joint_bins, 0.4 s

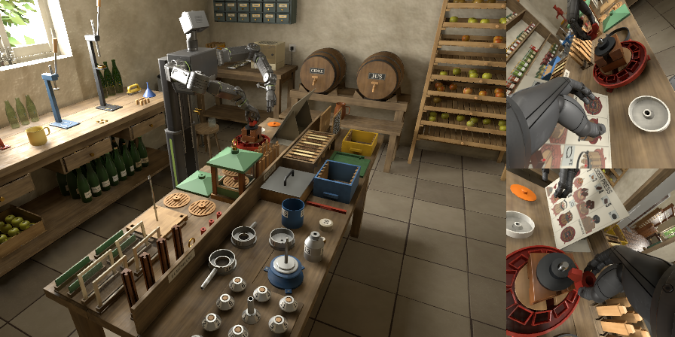R joints 94 35 -117 119 44 -44 64, 450 -26 190, 0 0 -100, 73 68 0, 25, tips 13 19 104, 20 56 105, 5 57 105, -9 36 47, -18 35 42. L joints 99 73 -124 116 100 -31 -31, 431 244 179, 0 0 -100, -48 88 0, 47, tips 12 -9 105, 20 -68 105, 5 -69 106, -8 -34 56, -18 -33 50. Torso joints 842. Base. Camera 1334 -1715 907, -41 78 -47, 89 46 -2

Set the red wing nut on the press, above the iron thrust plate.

124 116 132 133 119 114 147 33 128 128 128 128 128 128 128 128 128 128 128 128 128 128 128 129 128 127 128 127 128 129 150 128 128 128 128 128 128 128 128 128 128 128 128 128 128 128 128 128 128 128
